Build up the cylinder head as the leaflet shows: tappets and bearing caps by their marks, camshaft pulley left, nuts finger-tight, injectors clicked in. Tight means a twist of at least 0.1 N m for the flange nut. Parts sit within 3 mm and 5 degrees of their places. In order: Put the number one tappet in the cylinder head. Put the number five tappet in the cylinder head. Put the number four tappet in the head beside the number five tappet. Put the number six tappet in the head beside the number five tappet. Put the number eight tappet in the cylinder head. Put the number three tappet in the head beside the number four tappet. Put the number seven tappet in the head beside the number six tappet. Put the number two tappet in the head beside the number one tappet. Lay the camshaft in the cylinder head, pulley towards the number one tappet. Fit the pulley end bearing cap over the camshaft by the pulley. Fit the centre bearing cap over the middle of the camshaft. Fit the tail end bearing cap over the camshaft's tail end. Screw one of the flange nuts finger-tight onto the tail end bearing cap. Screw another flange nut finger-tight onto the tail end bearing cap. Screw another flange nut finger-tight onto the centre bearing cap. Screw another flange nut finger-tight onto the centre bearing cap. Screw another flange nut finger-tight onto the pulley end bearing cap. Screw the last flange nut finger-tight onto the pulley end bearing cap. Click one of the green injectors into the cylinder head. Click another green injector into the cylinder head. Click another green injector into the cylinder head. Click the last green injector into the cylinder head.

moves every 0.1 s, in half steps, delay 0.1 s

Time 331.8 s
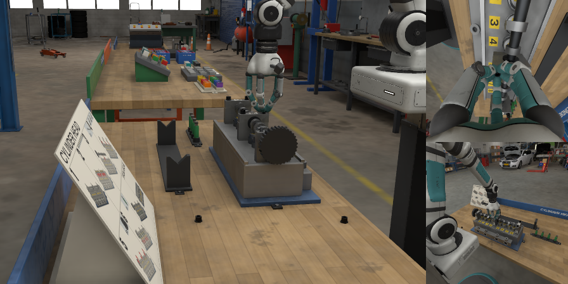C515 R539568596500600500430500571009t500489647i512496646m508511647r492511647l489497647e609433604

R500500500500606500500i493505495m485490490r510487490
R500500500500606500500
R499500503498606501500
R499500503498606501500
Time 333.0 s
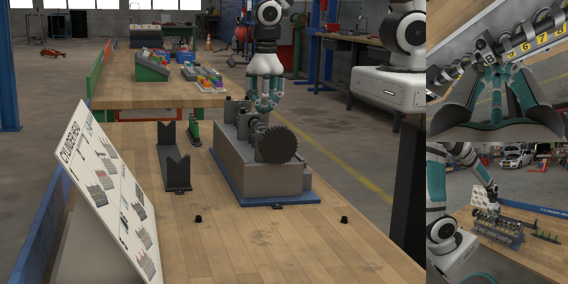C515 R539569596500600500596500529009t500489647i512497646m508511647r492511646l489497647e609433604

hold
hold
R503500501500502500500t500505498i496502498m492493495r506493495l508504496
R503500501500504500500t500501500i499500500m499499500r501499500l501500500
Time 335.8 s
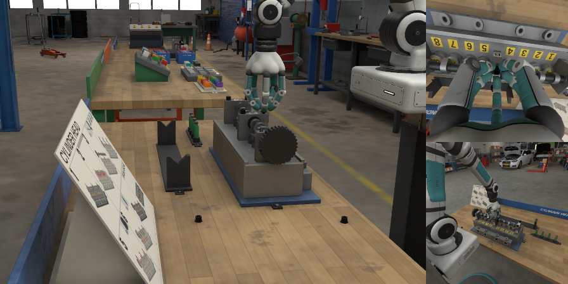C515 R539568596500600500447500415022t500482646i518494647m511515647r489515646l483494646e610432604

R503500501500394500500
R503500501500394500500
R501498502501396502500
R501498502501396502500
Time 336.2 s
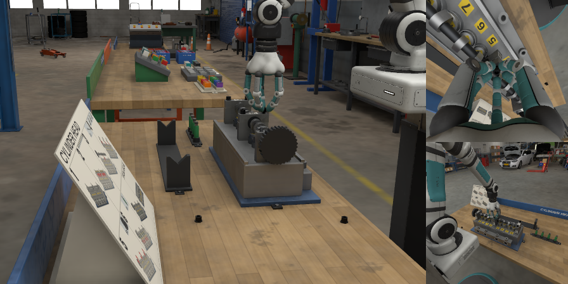C515 R539568596500600500523500403022t500482646i518494647m511515647r489515646l483494646e610432604

R503498501500394500500
R503498501500394500500
R501498502500396500500
R501498502500396500500
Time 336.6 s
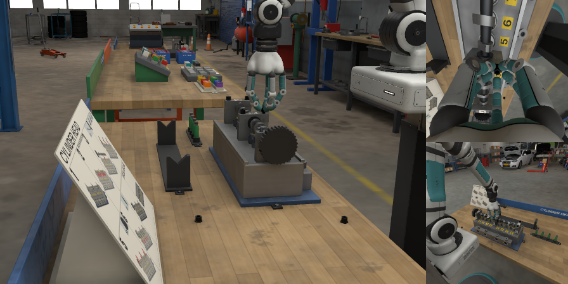C515 R539568596500600500585500447022t500482646i518494647m511515647r489515646l483494646e610432604

R501500502500414500500
R503500503500454500500
hold
hold
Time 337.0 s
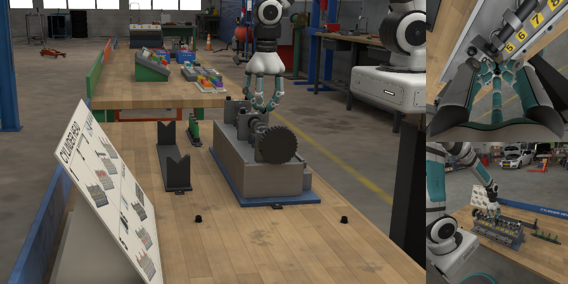C515 R539568596500600500600500494022t500482646i518494647m511515647r489515646l483494646e610432604

R501498502
Rt500503500i496501500m498497500r502498500l502501500
R501502502500498500500t500505500i495502500m497496500r503496500l504501500
R503506501i494502499m497495499
Rt500505500i494502499m497495499r503496500l504501500
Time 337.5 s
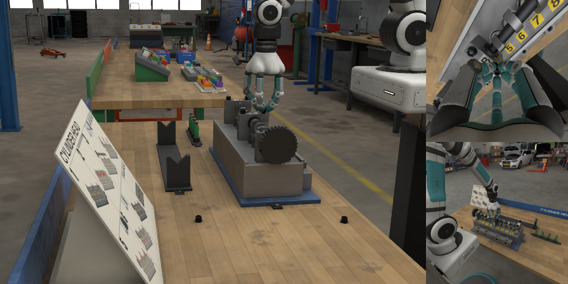C515 R539568596500600500600500494016t500485647i515495647m509513647r490513647l485495646e610432604

R503500501498510501500t500505500i499500499m499499499r503496500l504502500
R501500502498530501500t500500499r503496500l504502500
R503500501500554500500t500499499r500499500l505502500
R503500501500578500500t500506497i492503497m496494497r504495496l506501497
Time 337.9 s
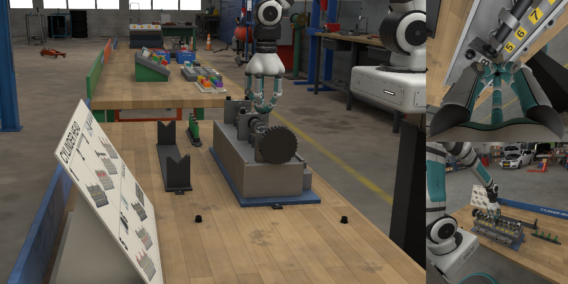C515 R539569596500600500598500479012t500487647i514495647m509512647r493511648l488496647e609433604

R503500501500596500500t500511495i486505493m493489494r507490492l511503493
R501498504500604500500t500516493i480507489m489485490r510485489l517504488
R503498501500604500500t500515492i481507488r510485489l517504488
R503498501500604500500i481506488
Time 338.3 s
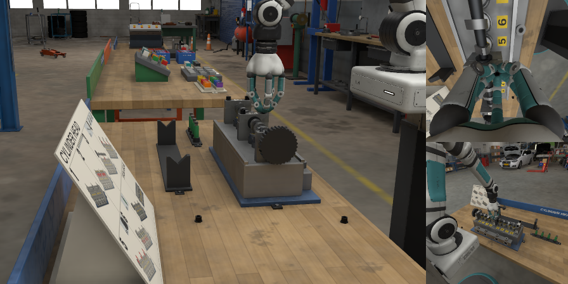C515 R539569596500600500561500421009t500488647i513497647m507511646r494510646l489497647e609433604

R503498501500604500500i481505488l517503488
R503498501498604501500
R503498501498604501500
R503498501500604500500
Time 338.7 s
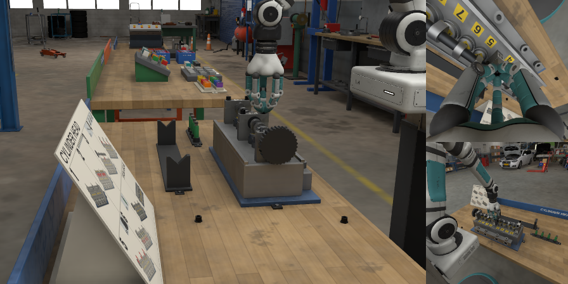C515 R539569597500600500498500400008t500488647i513497647m507510646r494510646l489497646e609433604

R502498499500604500500i481504488m492485490r509485489l517503489
R502498499498604501500
R502498499498604501500
R502498499500604500500
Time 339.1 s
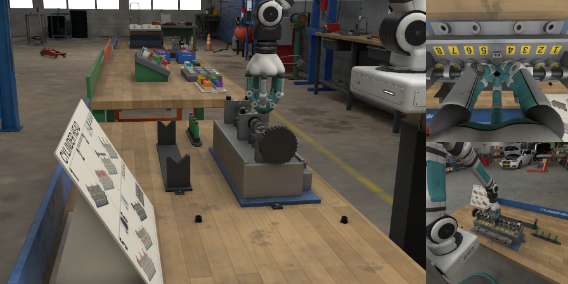C515 R539569597500600500423500437008t500487647i512496647m507510646r493509646l489497646e609433604

R502498499500604500500
R502498499498604501500
R502498499498604501500
R502498499500604500500
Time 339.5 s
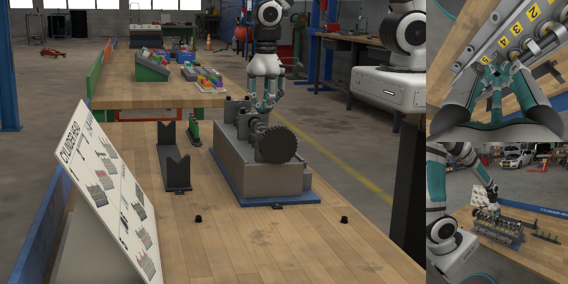C515 R539569597500600500400500508008t500488647i512497647m506510646r493509646l489497646e609433604

R500498500500604500500t500515491i482503489m493485491l518502489
R500498500500604500500
R500498500499604503500
R500498500501604502500
